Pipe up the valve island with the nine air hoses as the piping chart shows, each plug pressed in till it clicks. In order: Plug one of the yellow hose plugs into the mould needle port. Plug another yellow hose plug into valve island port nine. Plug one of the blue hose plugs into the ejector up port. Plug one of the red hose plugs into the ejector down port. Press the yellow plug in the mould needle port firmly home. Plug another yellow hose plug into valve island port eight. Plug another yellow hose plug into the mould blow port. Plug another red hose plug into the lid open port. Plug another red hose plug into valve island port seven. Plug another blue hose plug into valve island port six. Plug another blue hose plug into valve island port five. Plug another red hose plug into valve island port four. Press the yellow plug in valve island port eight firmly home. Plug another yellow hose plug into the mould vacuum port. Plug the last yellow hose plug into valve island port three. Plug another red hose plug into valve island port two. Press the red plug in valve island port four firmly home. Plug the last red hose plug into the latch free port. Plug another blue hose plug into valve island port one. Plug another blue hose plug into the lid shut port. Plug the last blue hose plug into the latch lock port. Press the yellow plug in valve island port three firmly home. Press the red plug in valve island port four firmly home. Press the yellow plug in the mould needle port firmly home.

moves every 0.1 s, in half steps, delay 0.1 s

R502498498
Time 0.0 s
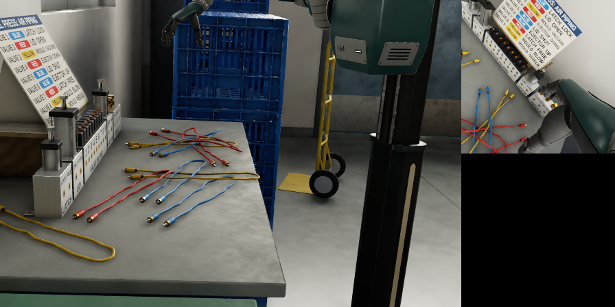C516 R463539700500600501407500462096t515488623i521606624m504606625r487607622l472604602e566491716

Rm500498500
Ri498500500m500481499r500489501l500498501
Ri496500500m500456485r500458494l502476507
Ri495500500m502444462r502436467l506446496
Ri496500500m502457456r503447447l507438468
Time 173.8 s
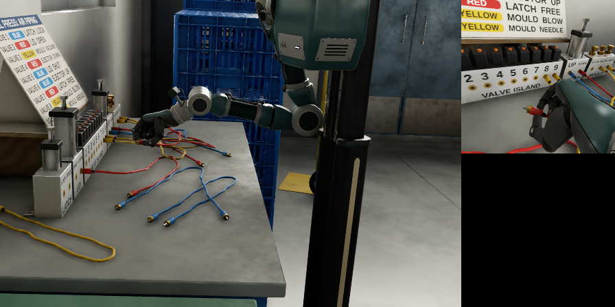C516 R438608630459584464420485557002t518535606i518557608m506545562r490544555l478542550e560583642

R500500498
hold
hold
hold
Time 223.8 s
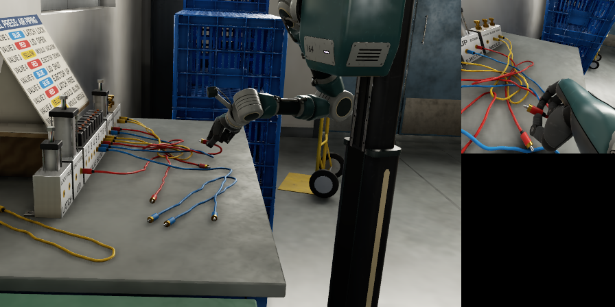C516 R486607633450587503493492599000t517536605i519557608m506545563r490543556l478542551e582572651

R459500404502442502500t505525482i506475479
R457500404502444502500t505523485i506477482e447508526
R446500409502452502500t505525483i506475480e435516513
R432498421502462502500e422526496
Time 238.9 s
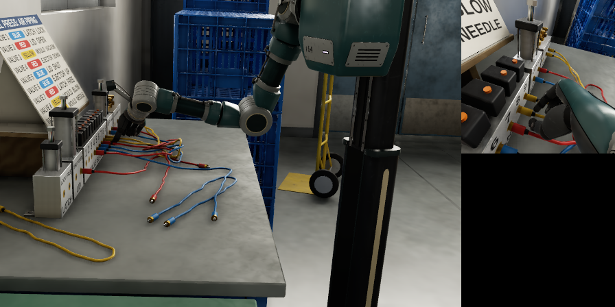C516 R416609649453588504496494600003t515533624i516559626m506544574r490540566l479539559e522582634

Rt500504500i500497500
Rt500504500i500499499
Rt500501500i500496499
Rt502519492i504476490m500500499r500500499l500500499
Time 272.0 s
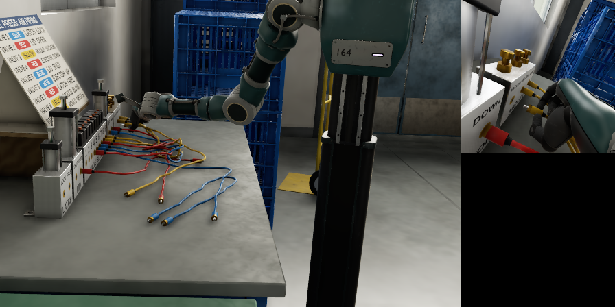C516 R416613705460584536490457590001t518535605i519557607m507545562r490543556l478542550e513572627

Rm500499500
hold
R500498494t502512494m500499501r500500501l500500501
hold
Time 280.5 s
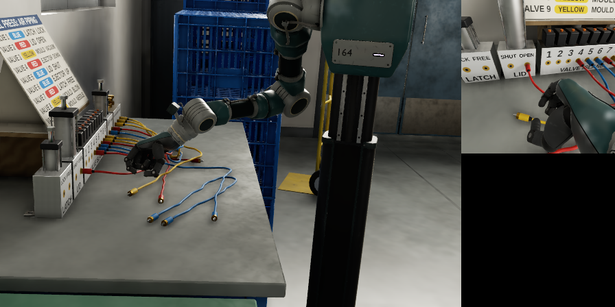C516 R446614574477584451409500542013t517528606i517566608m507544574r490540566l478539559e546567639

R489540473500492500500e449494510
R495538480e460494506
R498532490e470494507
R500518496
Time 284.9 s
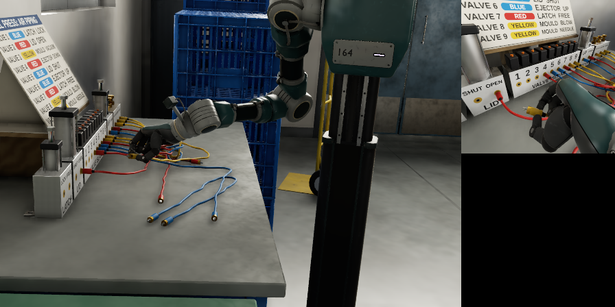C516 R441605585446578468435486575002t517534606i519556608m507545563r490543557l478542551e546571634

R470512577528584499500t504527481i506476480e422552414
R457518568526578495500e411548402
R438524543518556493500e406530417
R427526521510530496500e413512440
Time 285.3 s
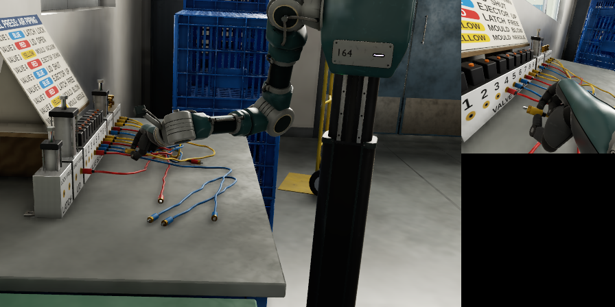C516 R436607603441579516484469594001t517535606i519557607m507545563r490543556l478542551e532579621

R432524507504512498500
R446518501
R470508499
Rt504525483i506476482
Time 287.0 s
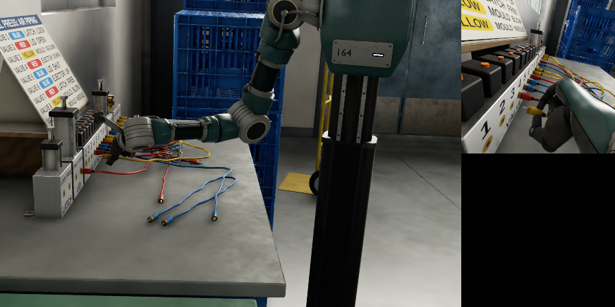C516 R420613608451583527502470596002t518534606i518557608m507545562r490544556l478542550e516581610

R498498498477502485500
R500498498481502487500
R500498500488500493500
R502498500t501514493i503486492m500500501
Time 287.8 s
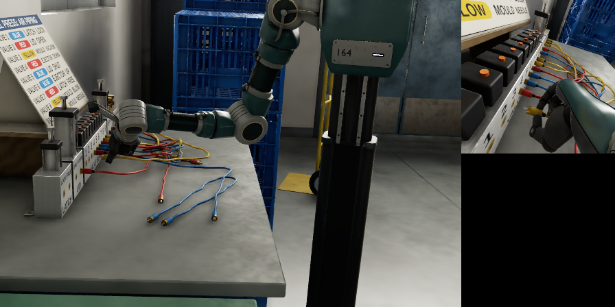C516 R420613607460591514501486599002t517534606i519557608m507545563r490544556l478542550e515581609

R484498499498504502500
R480498499e474494497
R480500499
R484498499
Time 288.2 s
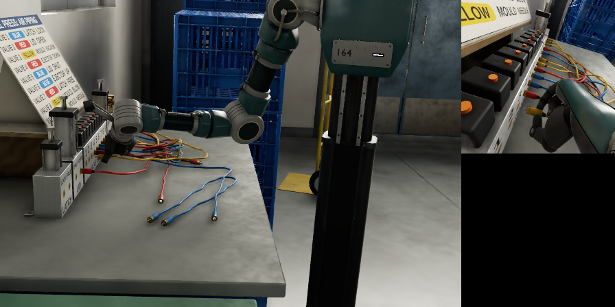C516 R417613607460591513503487599002t517534606i519557608m507545563r490544556l478542550e513581608

R488498499
R490498500t502516491i503485491
R490498498t502514492i503486492
Rt503517490i504484490
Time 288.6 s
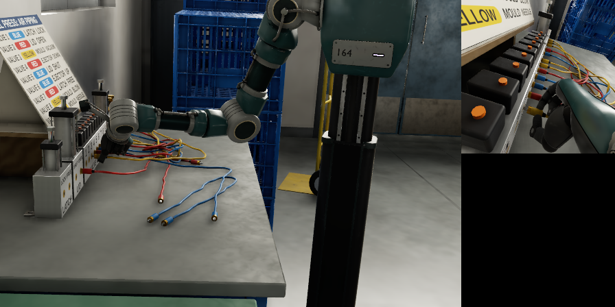C516 R414613607460591514503486599001t517534606i519556608m507545563r490544556l478542550e510580608

Rt503520489i504482488
Rt504522486i505479485
Rt504525484i505477483
Rt505527481i506475480
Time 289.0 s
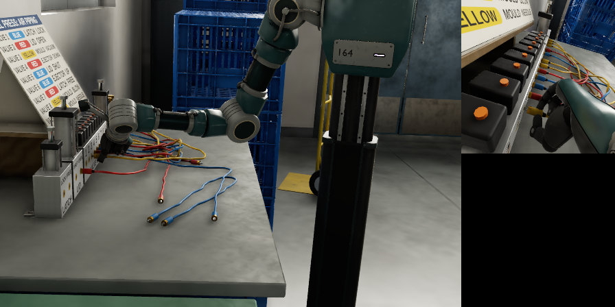C516 R414613607460591514504486599001t517535606i519556608m507545563r490544556l478542550e509580607

R490500500t505528480i506475479
R486500497
R482498495
R478498495
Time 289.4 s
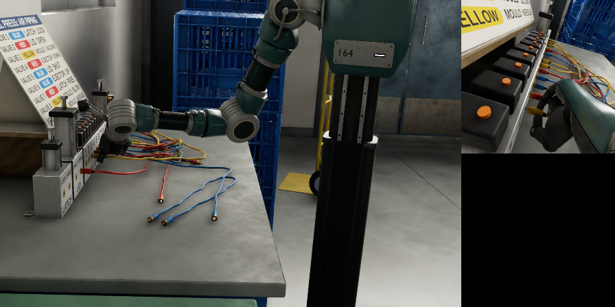C516 R414613607460591514504486599001t516535606i518557608m507545563r490544556l478542550e509580607

R476498495500498502500
R474498495
R478498495
hold
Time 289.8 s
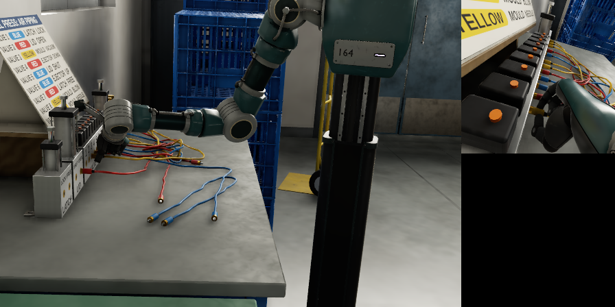C516 R412613607460590515504486599000t515536605i518558608m507545563r490544556l478542550e507579606

R488498497
R498500500
R502500502
hold
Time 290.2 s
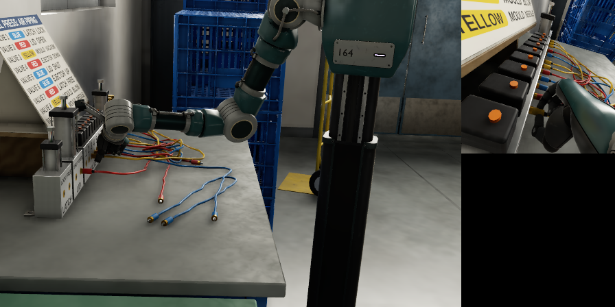C516 R412613607459590514504486599000t515536605i518558608m507545563r490544556l478542550e507579606

hold
R500498498t505521486i505479485
R500498496t502508496i502492496
R502496494t500499500i500500501
R506490492t500499500i500501500
R521472487t500498499i499501499
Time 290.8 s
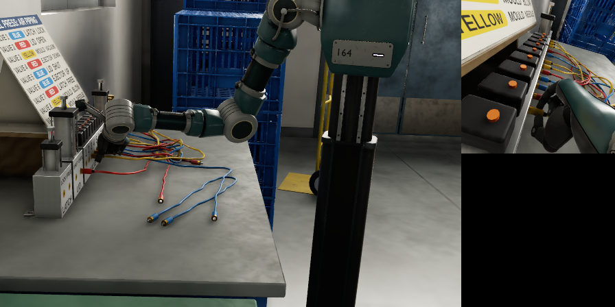C516 R412612607459590514503486599001t515535606i519558609m507545563r490544556l478542550e508580606

R539454482500494500500t500497500i500501499
R564452467498470500500t500495500i499504498m500499502r500499501l500499501e554502543
R578462456496444500500t501497501m500499505r500499502l501497503e583496574
R581480448494424500500t502498501i500503500m500498507r500499505l500499504e591478604
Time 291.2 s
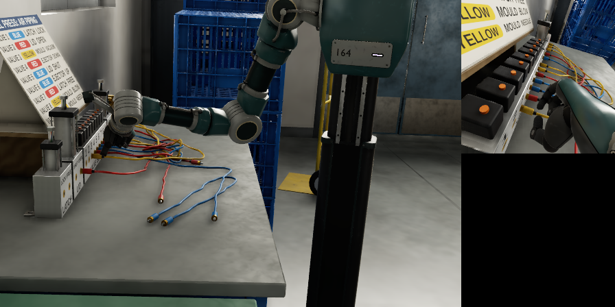C516 R416606604459590513500486599005t515533605i518560608m507545563r490544556l478542550e513580609

R573496445494414500500m500499507r500497505l500499503e576452628
R567508443492408498500m500500506r500498506l500500506e559426639
R567512441492408496500e544410630
R569512441492408496500m500501503r500500504e531404614
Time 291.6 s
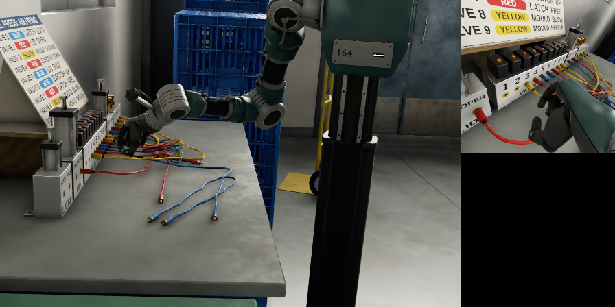C516 R433604591461591484444490582008t517530606i518564608m507543571r490540562l478540555e529572632

R569512439494408496500i499500500e509400601
R567514439494408494500r500500502l501500501e500412578
R565514437494410492500e496432552
R561516443496416494500e488450533
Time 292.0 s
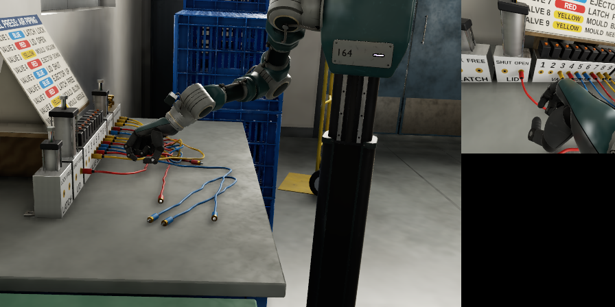C516 R448606578482591462406496534009t517530606i518564608m507544574r490540566l478539559e533554652

R552518450496428496500e471460525
R538526464498446496500e465474514
R523532475498464498500
R511526486
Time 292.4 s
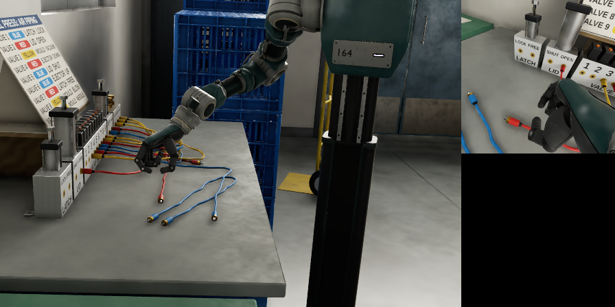C516 R459610568506590457401500486009t517530606i518564608m507544574r490540566l479539560e530547657

R504512494500494500500
hold
hold
hold
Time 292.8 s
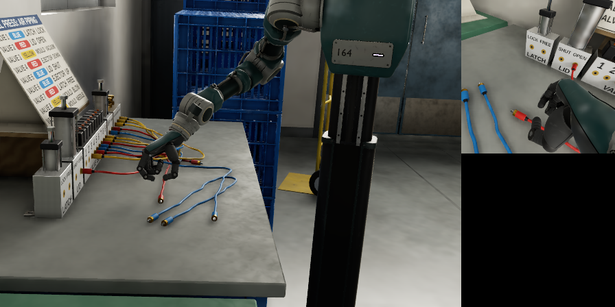C516 R461613567510590458402500478009t517530606i518564608m507544574r490540566l479539560e527546657

hold
hold
R500500496
hold
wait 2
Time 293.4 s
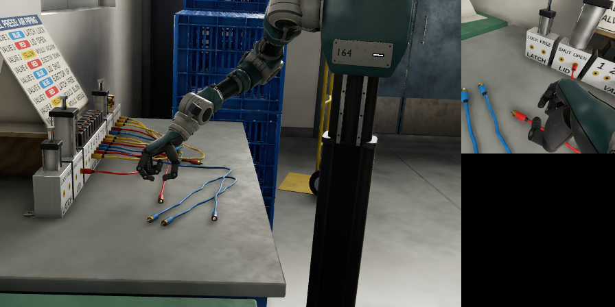C516 R460613566510590458402500478009t517530606i518564608m507544574r490540566l479539560e527546657

R507514484500496500500t501497500i500502500
R511528471500492500500
R512538465500490500500t500498500
R512540469500492500500
R509540478
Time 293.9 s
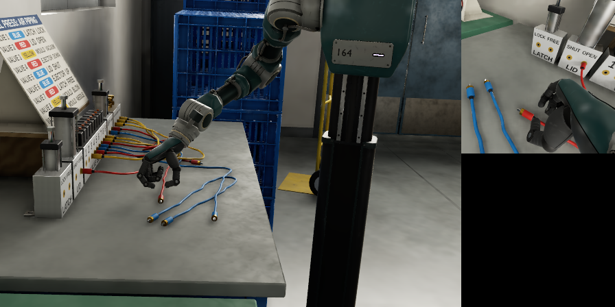C516 R462618562511590458403500474013t518527606i518566608m507544574r490540566l479539560e525550654

R505534488
R502518496
hold
hold
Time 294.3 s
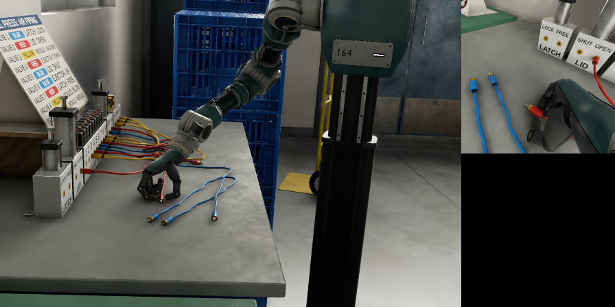C516 R463624560512590458404500472012t518528606i518566608m507544574r490540566l479539560e525554651

hold
Rt500505500i500495500
hold
hold
Ri501495500
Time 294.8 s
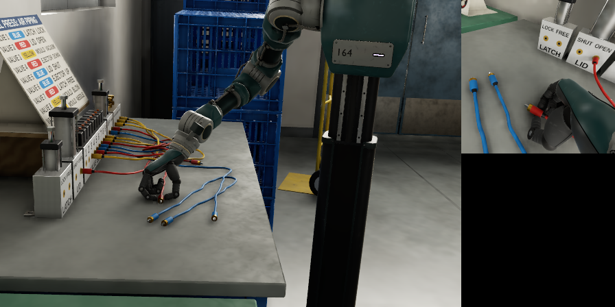C516 R463624560512590458404500472006t518532606i518562607m507544574r490540566l479539560e525554651

hold
R502504498t499501500i500496500
Rt500500499i500498499m500500499r500500499
Rt500505497i501495497m500500497r500500497l500500497
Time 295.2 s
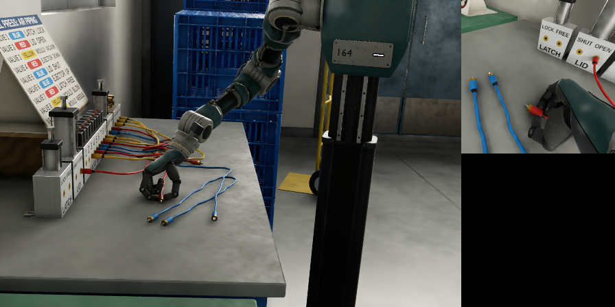C516 R463624560512590458404500472004t518532606i518559608m507544574r490540566l479539560e525554651

Rt501508496i502493496
Rm500500497r500500497
R502498500t501508497i501491497m500500497r500500497l501501498
R502488500m500500497l501501498
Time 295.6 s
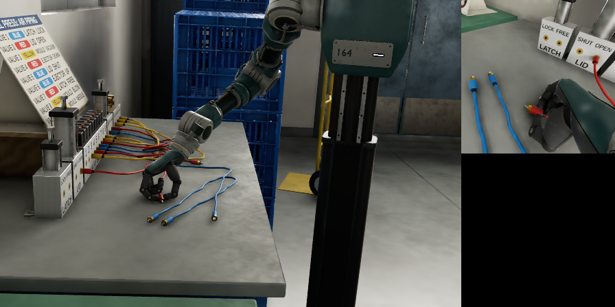C516 R463624560512590458404500472002t518534604i519558607m507544571r490540563l479539557e525554651

R502476502496500498500t501507498i501492497m500500497r500500497l501501498
R502464502490500498500t500504499i501495498m500500497r500500497l500500498
R500458506486500495500t500503499i501496498m500500497l500500498
R500454506486500495500m500500497r500501497l500500498
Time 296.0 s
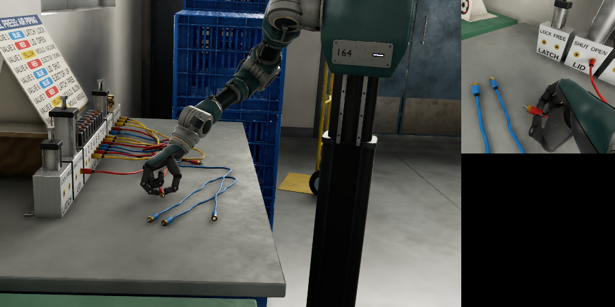C516 R463619560513588454404500472002t518534606i519558608m507544567r490540559l479540554e525551653

R500464504490500498500m500500497l500501498
R502480500
R502494498498498500500
Rm500501499r500501499l500501499
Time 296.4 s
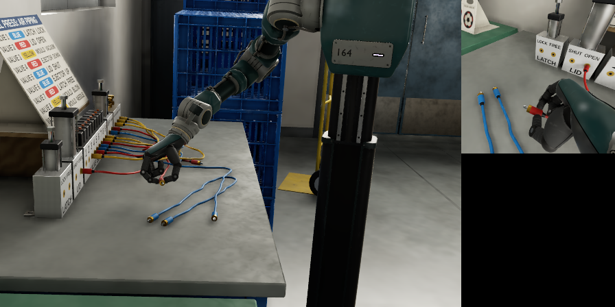C516 R463613561515585449404500472002t518534606i519558608m507544564r490541557l478541552e523545657

hold
hold
Rt501503499r499501499
Rt501506497i501493495m500500501r499501500l500499501e488492501
Rt502511495i502488493e476482505
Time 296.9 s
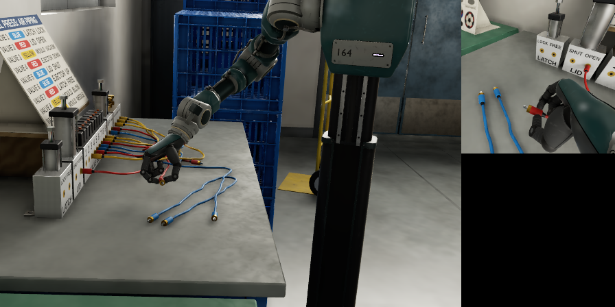C516 R463613561515585449404500472003t518534606i519558608m507545563r490542556l478542551e522544657

R500500498t501512494i502488493e466474506
Rt502513494i503487493m500500499l501500499e462470506
R500496504500508504500e494488504
R499492516500522508500t502513494
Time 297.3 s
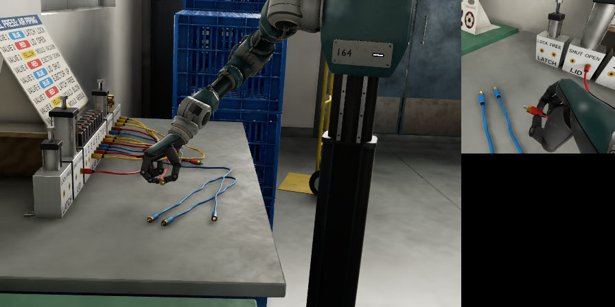C516 R463613561515585449404500472002t518534606i518557607m507545564r490543556l478541552e517540658

R499488530501540516500e627566484
R496488542503558524500e668590456
R494492550507572528500t502515492i503486491e686602417
R493494554511578529500t503517490i504484489e665594392
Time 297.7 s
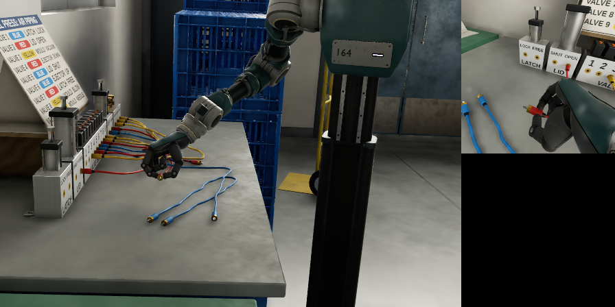C516 R461612565499586448401493490002t518535606i518557608m507545563r490543556l478541551e538550655

R491496556517582527500t503520488i505481487e621578388
R489494556521582527500t503522487i505479485e565562403
R489494554523582525500t503524484i506477482r500501499e512556422
R489492554525582523500t503526482i506475480e463556442
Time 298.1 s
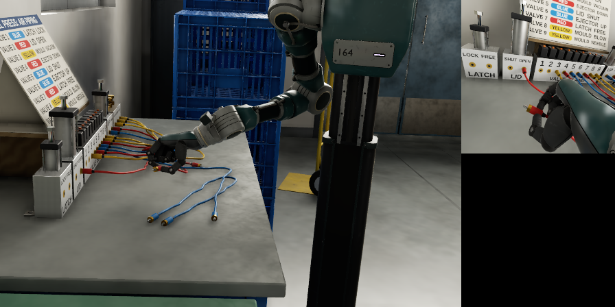C516 R458610579456585471416471545001t518535605i518557608m507545563r490543556l478541551e563565635

R487490553529584519500t504526482e424556450
R486490551531584516500e394556449
R474492549532584510500e389556429
R450498546532580506500e395558395
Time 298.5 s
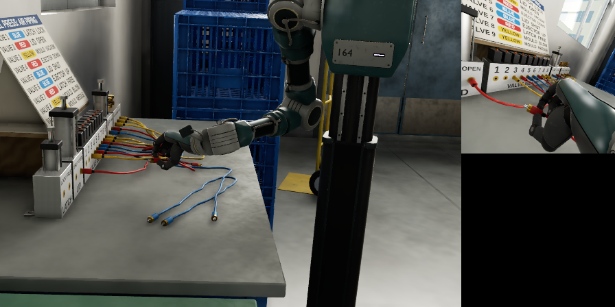C516 R455608590440580511450453573000t518536605i518557608m507545563r490543556l478541551e552576624

R422504534526566501500e397548385
R401512517516542499500e392528409
R394514505508520498500
R400516501
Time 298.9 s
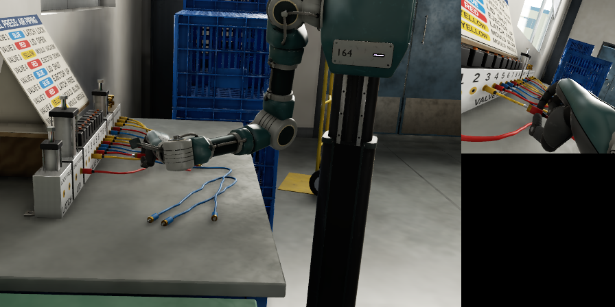C516 R441609600454571553491437577000t518536605i519557608m507545563r490543556l478541551e532585606

R416514498
R432510497
R454506496
R478502499
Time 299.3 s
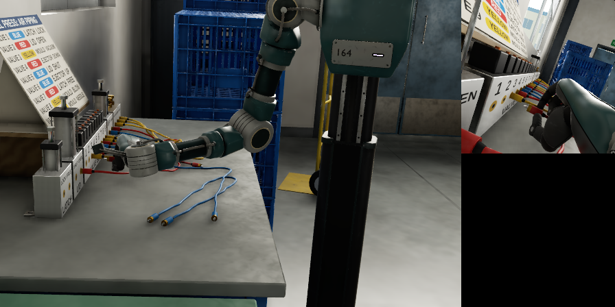C516 R424612600456570556494435576000t518536605i518557608m507545563r490543556l478541551e517584598

R496500500t503525483i506476480
Rt503521487i505479484m500500499r500500499l500501499
Rt502517491i504482488m500501498r500501498
Rt502513494i503486491
